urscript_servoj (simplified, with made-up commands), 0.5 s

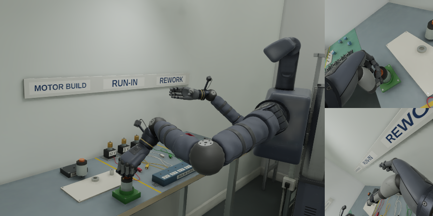R joints 32 36 -5 102 -87 47 -131, 595 -188 1144, 9 100 -1, 99 -9 9, 96, tips 15 -12 123, 21 106 124, 4 106 125, -13 107 122, -28 104 102. L joints 56 71 -62 113 42 -94 111, 508 432 902, 15 -7 -99, -34 -94 1, 0, tips 17 -39 106, 20 -49 107, 7 -44 67, -10 -42 59, -22 -40 54. Torso joints 655. Base. Camera -36 1206 1374, 46 -86 -21, -88 -48 6
right: servoj([0.5585, 0.6332, -0.0788, 1.7844, -1.5116, 0.8271, -2.2858])
right: rq_move(0)
right: set_thumb([0.015, -0.012, 0.123])
right: set_index([0.021, 0.106, 0.124])
right: set_middle([0.004, 0.106, 0.125])
right: set_ring([-0.013, 0.107, 0.122])
right: set_little([-0.028, 0.104, 0.102])
left: servoj([0.9817, 1.2476, -1.0772, 1.9759, 0.7320, -1.6458, 1.9372])
left: rq_move(255)
left: set_thumb([0.017, -0.039, 0.106])
left: set_index([0.020, -0.049, 0.107])
left: set_middle([0.007, -0.044, 0.067])
left: set_ring([-0.010, -0.042, 0.059])
left: set_little([-0.022, -0.040, 0.054])
set_torso([0.655])
set_base([0.000, 0.000, 0.0000])

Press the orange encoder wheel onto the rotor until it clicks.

left: servoj([1.0047, 1.2526, -1.0564, 1.9817, 0.7556, -1.6741, 1.9144])
left: set_thumb([0.018, -0.046, 0.103])
left: set_index([0.020, -0.045, 0.104])
left: set_middle([0.007, -0.045, 0.064])
left: set_ring([-0.011, -0.043, 0.057])
left: set_little([-0.022, -0.041, 0.052])
set_base([0.000, 0.000, -0.0002])
